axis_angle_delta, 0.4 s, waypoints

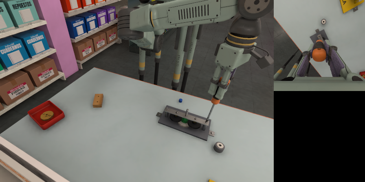R 531 429 211, 0 1 -100, 94 -34 0, 29. Base. Camera 1002 440 520, -64 -45 -63, -57 82 0

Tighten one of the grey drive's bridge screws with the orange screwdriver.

position: 0.2 0.0 -0.1; rotation: 0.00 0.00 -1.00 55.9; gripper: 0.0
